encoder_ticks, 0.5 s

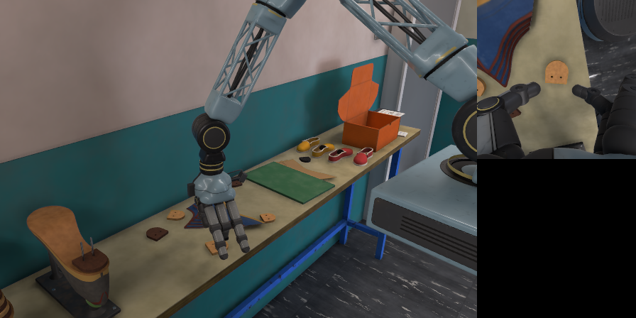R joints -9 49 24 114 -41 28 -102, 577 278 858, -2 0 -100, -97 25 1, 57, tips 0 -41 165, 30 122 159, 0 39 167, -30 125 157. Torso joints 591. Camera -156 871 1468, 67 -63 -39, -68 -74 1
1950,2601,2324,3341,1577,2362,886,57,0,-41,165,30,122,159,0,39,167,-30,125,157,591

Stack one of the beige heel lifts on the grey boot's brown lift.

1941,2611,2312,3339,1572,2348,893,57,0,-41,165,30,125,156,0,39,167,-30,125,157,591
